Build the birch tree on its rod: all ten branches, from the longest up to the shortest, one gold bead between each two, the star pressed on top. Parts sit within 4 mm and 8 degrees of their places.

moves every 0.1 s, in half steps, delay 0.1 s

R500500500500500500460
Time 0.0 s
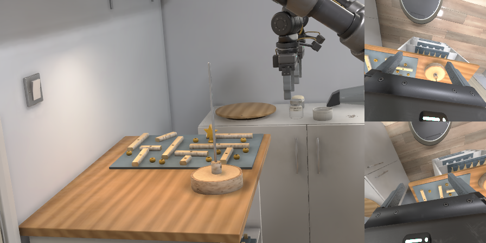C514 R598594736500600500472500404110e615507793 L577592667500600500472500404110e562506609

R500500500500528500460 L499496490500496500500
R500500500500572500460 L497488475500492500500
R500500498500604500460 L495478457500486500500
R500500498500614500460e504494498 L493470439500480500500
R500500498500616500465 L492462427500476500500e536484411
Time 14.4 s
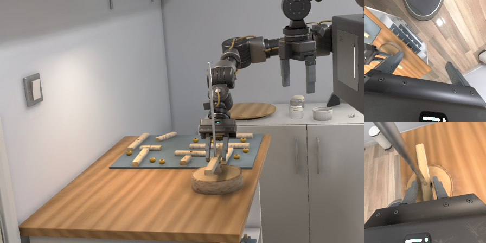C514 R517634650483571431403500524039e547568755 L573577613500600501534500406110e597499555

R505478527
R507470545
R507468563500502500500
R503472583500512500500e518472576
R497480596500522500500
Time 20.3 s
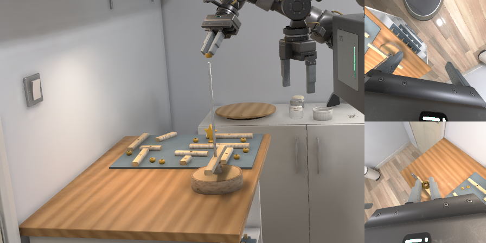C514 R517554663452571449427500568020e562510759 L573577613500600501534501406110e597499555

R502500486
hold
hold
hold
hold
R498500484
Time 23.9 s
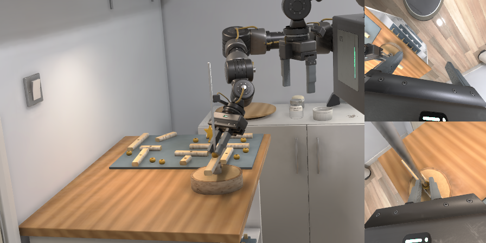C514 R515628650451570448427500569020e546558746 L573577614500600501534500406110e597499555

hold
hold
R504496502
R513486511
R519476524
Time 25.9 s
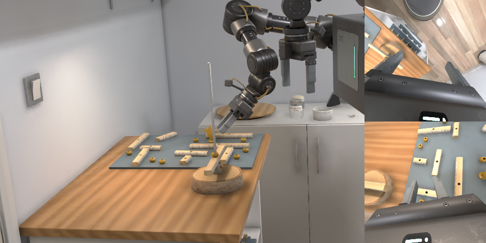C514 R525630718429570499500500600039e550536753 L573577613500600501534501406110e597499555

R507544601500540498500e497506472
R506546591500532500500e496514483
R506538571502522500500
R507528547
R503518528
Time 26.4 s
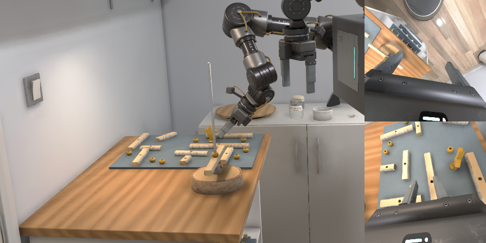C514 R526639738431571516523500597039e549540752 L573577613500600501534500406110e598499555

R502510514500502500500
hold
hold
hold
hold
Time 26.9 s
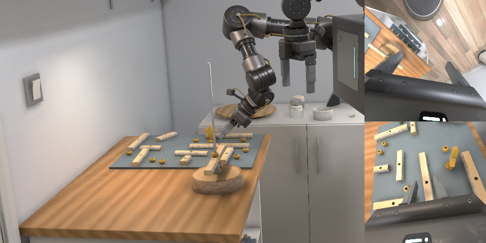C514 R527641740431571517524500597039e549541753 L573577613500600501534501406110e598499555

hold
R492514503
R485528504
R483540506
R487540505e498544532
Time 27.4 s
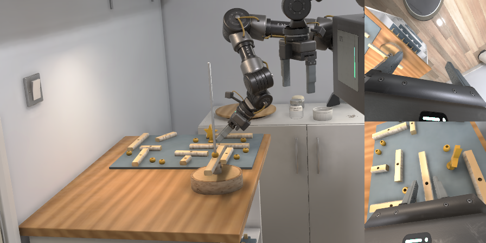C514 R524645740431571517524500597039e548546756 L573577613500600501534501406110e598499555

R492530503e500540532
R498516502e502526522
R500506500e501516512
Re501508508
hold
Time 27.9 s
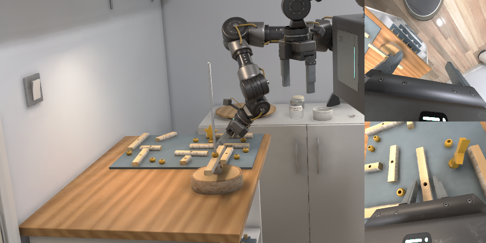C514 R523650741431571517524500597039e548552761 L573577613500600501534500406110e597499555

R500500500500500500461
hold
hold
hold
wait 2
R500478498
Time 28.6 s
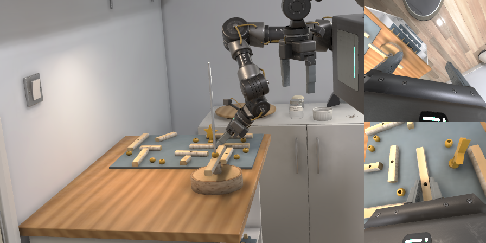C514 R523650741431571517524500597024e548552761 L573577613500600501534500406110e597499555

R501454494500498500500
R498432482500494500500
R497422470500488500500e513428495
R495412453500482500500
R494408443500476500500
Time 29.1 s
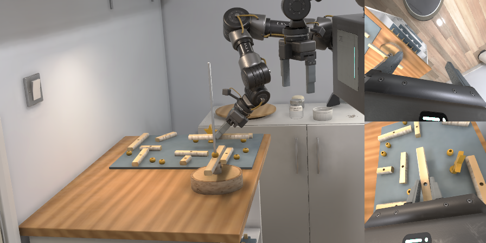C514 R523636736430571513518500598024e551537761 L573577614500600501534500406110e597499555

R493408437500474500500
R493408433500472500500
R494412431500470500500
R494412431500468500500e535444532
R494410431500468500500e536448534
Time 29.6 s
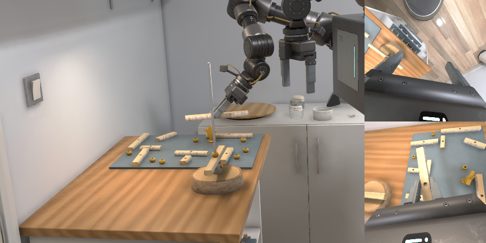C514 R521612719429571496494499600024e558520766 L573577613500600501534500406110e597499555

R494408431498466500500e538454536
R494410431498466500500
R494410431498466500500
R494410431500466500500
R494410431500466500500
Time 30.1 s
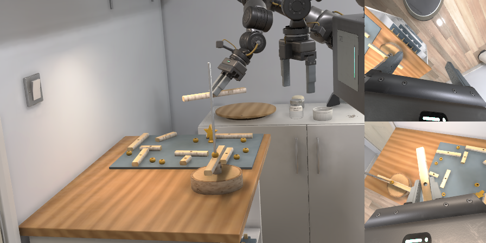C514 R520589701434571475465500594024e566510773 L573577614500600501534500406110e597499555

R494412431500468500500e520474504
R494412429498468500500e517472494
R494412427498470502500
R494416425498470502500
R493424419500472500500
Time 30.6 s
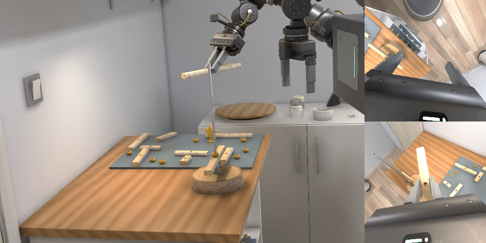C514 R519569685443571459442500582024e570504772 L573577614500600501534500406110e597499555

R493432415500476500500
R493452421500482500500
R494472431500488500500
R495488451
R497496472
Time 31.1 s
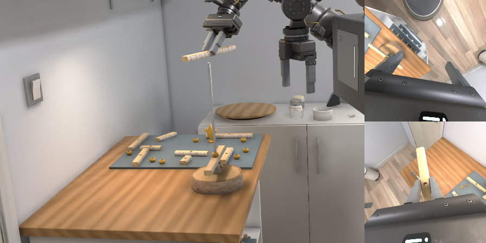C514 R517554664452571449427500569024e569501757 L573577613500600501534500406110e597499555

R499500490
R500500498e504496496
hold
hold
hold
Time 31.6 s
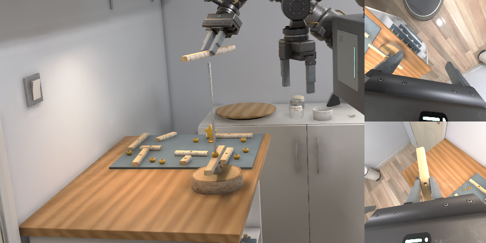C514 R517554661452571449427500569024e569500756 L573577614500600501534500406110e597499555

hold
R498500484
R496500467
R495500455
R495502453
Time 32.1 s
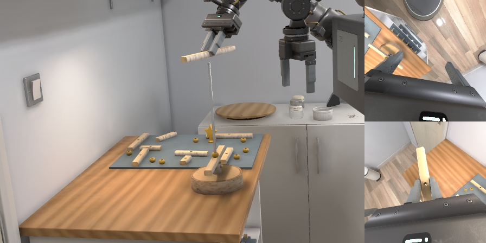C514 R516554656452571449427500569024e568500750 L573577614500600500534500406110e597499555

R496508463498500502500
R496514477
R499518492
R500522500500500500500
R502534500
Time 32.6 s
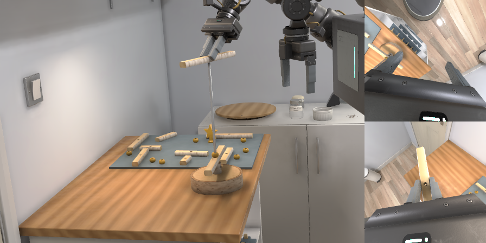C514 R516557650451571448427500569024e566502745 L573577613500600501534500406110e597499555

R500548498
R500568500
R500586502e474538497
R500602502
R500610500
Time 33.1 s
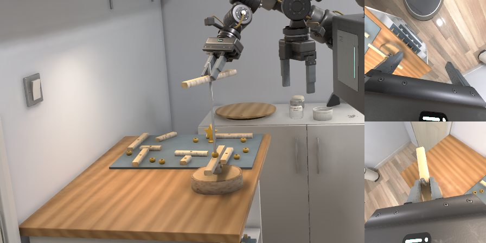C514 R515573650451571449427500569024e562509745 L573577613500600501534500406110e597499555

R502614500
R502616500
R500616500e469572489
R500614500e473570489
R500608502
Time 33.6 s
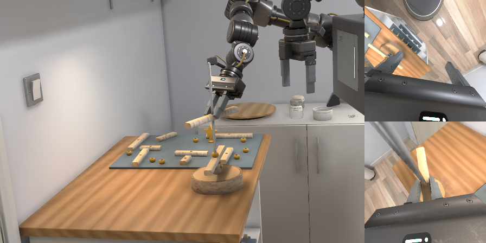C514 R515603650452571449427500569024e553526743 L573577613500600501534500406110e597499555

R502600502
R502584502
R502564500
R500538500
R500520500
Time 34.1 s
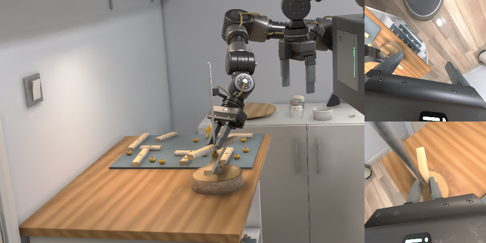C514 R516625650452571449427500569024e548545741 L573577613500600501534500406110e597499555

R500506502
hold
hold
hold
R502502500500500500515
hold
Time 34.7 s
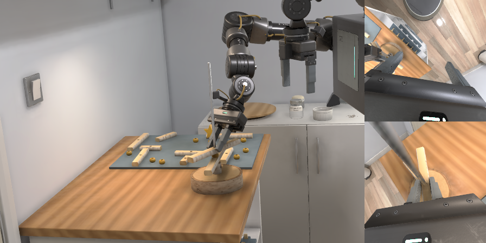C514 R516626650451570448427500569027e547545741 L573577613500600501534500406110e597499555

hold
hold
R506492505
R514480516
R523470533500502500500
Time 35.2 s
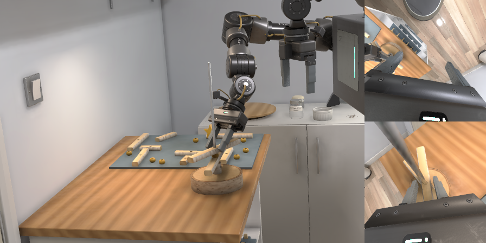C514 R517625651451570448427500569039e548544743 L573577613500600501534501406110e597499555

R524464553500504500500
R522462577500512500500e514452552
R516464596500524500500e519444548
R512470608500534498500
R508478608502540498500
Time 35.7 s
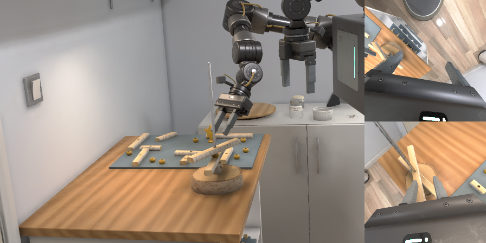C514 R522616671444570456438501579039e551533755 L573577614500600501534500406110e597499555

R505488603502540500500
R503498599502540500500
R505512597500540500500e509474491
R506524593500540500500e505480476
R506538591502540500500
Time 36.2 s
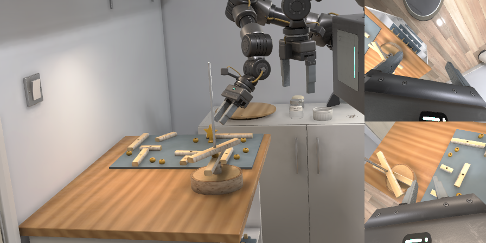C514 R523616697433570477469501595039e554525757 L573577614500600501534500406110e597499555

R504548587502542500500
R503560583502542500500
R503574579500540500500
R504578571500534500500
R504570557502526500500
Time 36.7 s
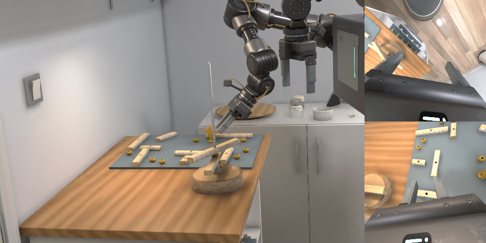C514 R524632717429571501502501600039e550534748 L573577613500600501534501406110e597499555

R504554541502516500500
R503538525
R500520514500504500500e496516500
hold
hold
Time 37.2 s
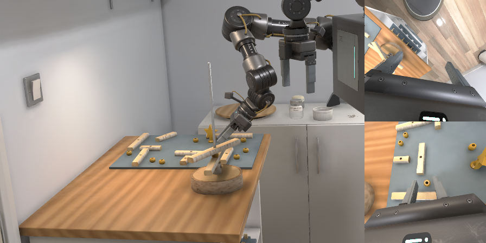C514 R524641723429571507510500600039e548542746 L573577614500600501534500406110e597499555

hold
hold
hold
R494514501
R488530501
R486540502e495548530
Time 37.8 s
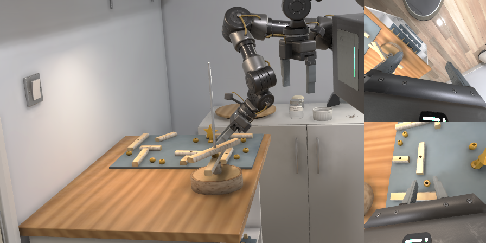C514 R523644723430571507510500599039e548544747 L573577613500600501534501406110e597499555

R488538503e496556538
R492530501
R496516500
R500506500
hold
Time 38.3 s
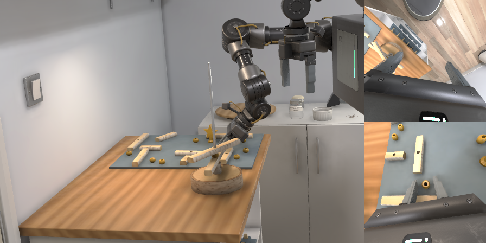C514 R521650723430571507510500599039e547553752 L573577614500600501534500406110e597499555

R500500500
R500500500500500500461
hold
hold
hold
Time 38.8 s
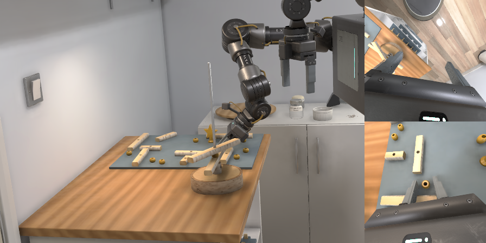C514 R521650724430571507510500599023e547553752 L573577614500600501534500406110e597499555

hold
hold
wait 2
R500478500
R500454496500498500500
R500430486500494500500
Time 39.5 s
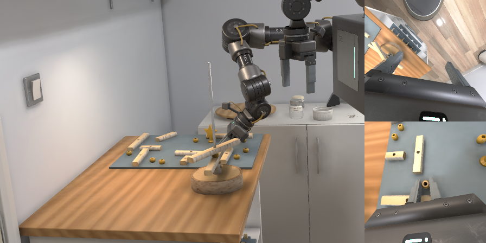C514 R521649723430571507510500600020e547552752 L573577613500600501534500406110e597499555

R499418474500488500500
R496408461500482500500
R495402453500476500500e526414523
R496400447500474500500
R496398443500472500500
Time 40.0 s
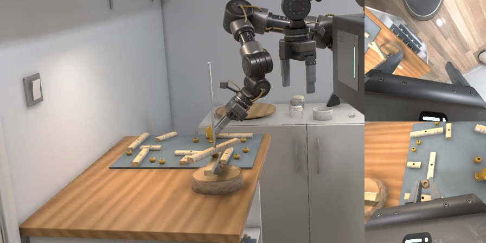C514 R520625715429570497495500600020e553529757 L573577613500600501534500406110e597499555

R496400443500470500500
R494400441500468500500
R494402443498468500500
R494400443498468500500e538454542
R496400443500468500500e536456534
